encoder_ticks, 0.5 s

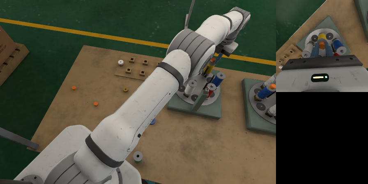R joints 6 68 42 0 70 3, 803 -76 977, 0 0 -100, -15 -99 0, 21. Torso joints 611. Base. Camera 130 -116 1605, 40 31 -86, 60 -80 -1
2115,2826,2523,2048,2843,2082,21,611,0,0,2048

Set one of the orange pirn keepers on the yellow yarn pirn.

2114,2823,2520,2048,2850,2082,0,611,0,0,2048
